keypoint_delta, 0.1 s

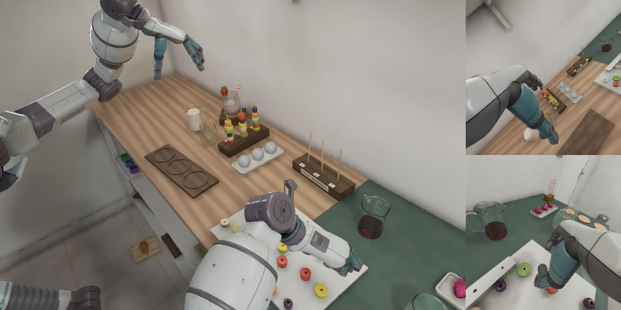R 168 701 454, 16 95 25, 83 0 -55, 25, tips 24 27 133, 25 90 135, 8 54 93. L -214 358 955, 0 100 0, -95 0 -32, 119, tips 22 14 152, 30 -130 154, 6 -130 154. Base. Camera 756, -7 60 80, 99 11 0

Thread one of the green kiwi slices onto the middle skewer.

R486499524493500500503500498t500500500i500500500m500500500 L500500501 B500500500
